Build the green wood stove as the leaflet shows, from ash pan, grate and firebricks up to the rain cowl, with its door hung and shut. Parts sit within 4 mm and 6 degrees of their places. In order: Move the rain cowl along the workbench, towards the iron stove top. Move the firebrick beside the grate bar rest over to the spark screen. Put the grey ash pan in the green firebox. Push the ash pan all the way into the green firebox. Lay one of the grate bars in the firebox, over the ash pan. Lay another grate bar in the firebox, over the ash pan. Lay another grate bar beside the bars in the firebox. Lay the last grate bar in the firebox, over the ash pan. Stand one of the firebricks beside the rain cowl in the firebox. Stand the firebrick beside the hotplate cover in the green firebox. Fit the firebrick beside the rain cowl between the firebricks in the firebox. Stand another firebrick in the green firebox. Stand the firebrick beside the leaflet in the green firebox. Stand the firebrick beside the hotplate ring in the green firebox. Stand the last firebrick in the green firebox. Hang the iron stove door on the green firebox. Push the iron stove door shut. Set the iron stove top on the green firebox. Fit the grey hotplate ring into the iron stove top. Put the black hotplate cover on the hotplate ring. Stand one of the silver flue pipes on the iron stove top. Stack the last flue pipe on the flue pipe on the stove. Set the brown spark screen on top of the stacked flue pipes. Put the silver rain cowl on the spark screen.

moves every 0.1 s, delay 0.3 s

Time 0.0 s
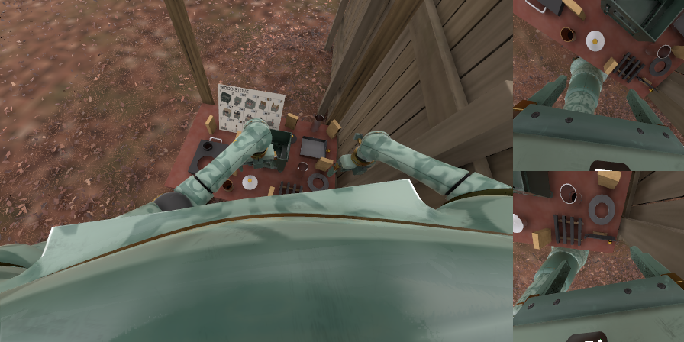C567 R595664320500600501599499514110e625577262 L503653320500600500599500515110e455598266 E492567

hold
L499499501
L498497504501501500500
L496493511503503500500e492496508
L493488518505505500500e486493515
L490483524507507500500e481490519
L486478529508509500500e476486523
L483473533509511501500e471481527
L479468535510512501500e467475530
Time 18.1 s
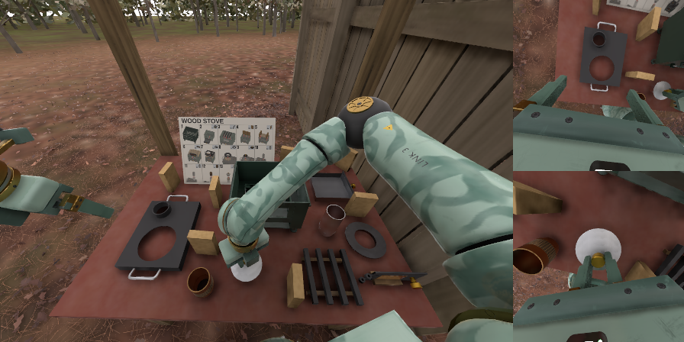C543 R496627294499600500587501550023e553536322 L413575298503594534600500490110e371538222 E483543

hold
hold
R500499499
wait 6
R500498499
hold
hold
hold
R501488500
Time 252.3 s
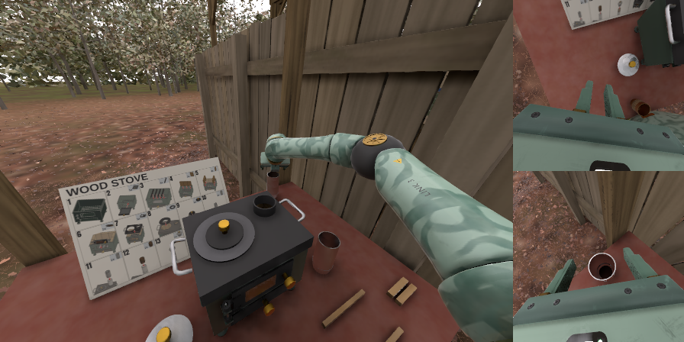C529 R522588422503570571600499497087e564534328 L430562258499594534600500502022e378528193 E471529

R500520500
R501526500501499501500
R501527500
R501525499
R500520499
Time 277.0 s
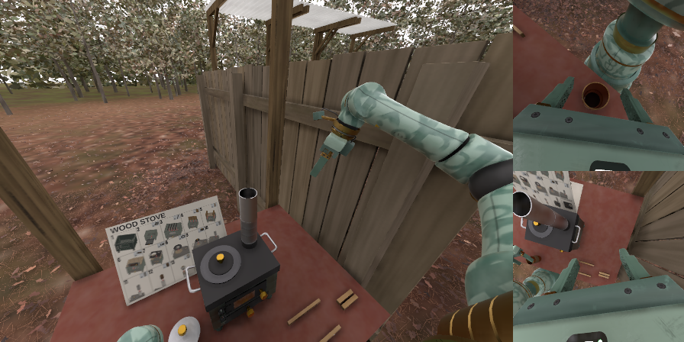C529 R552563370471594519554500584074e613539310 L477658259561571464449499414086e400594228 E471529

hold
L500505499
L500514497
L501522497
L500527499501500500500
L500527499
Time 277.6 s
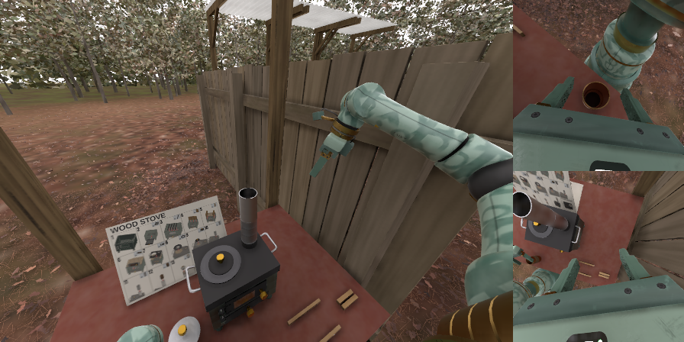C529 R551563370471594519554500584074e613539310 L477659259561571464449499414086e401594228 E471529

L500524500
L500517500
hold
hold
hold
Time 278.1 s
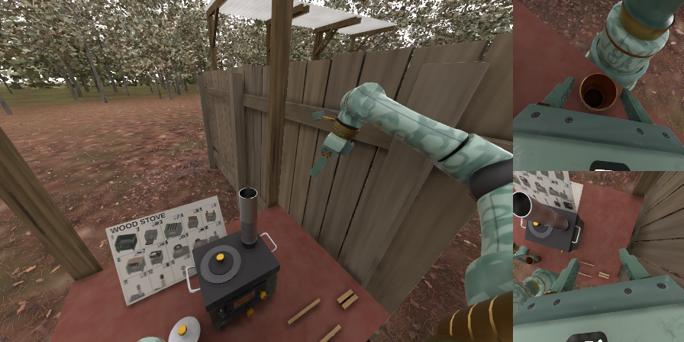C529 R551563370471594519554500584074e613539310 L477672258561571464449500414086e406600226 E471529

L499500500500500500460
L500500500500500500460
L500500500500500500460
hold
L500499500500500500460
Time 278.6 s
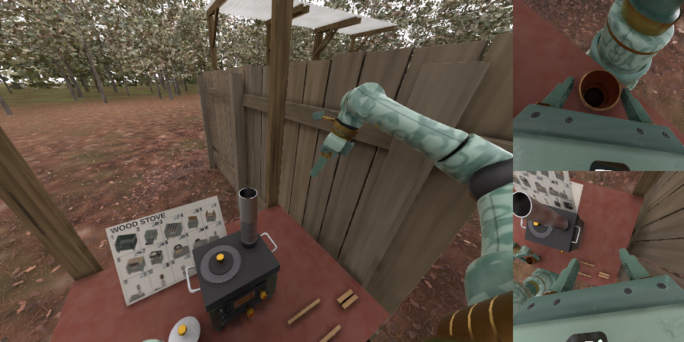C529 R551563370471594519554500584074e613539310 L477674258561571464449500414086e407601226 E471529

L500499500500500500490
L500499500500500500490
L500499500500500500490
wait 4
L500488499
L500475499
L500462500
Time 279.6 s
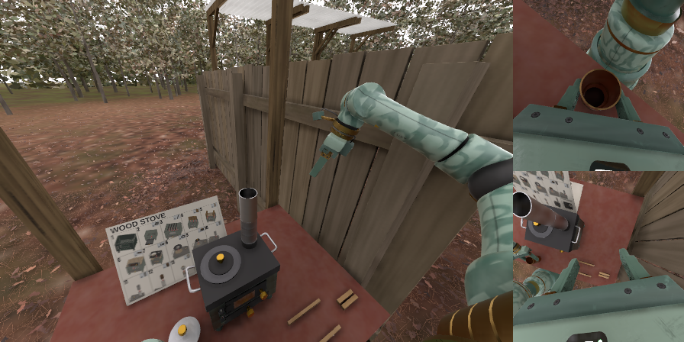C529 R551563370471594519554500584074e613539310 L477674258561571464449500414057e407601226 E471529

L500453500
L500446500
L500444500
L500442500e482471508
L500443502500499499500e484470509
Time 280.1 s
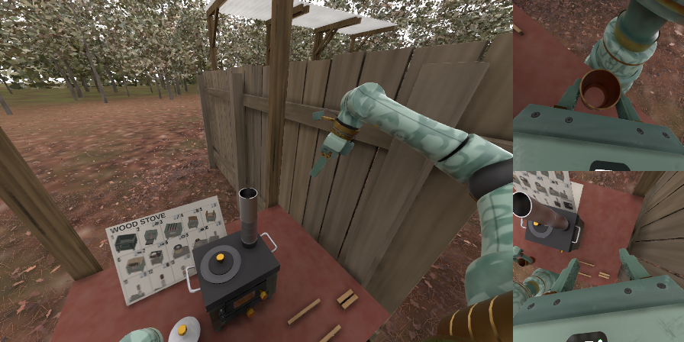C529 R551563370471594519554500584074e613539310 L477657258560571465450500414057e401595227 E471529

L502442507500497499500
L504444513499494499500
L507446521499491499500
L508450528499487499500
L510455535500484500500
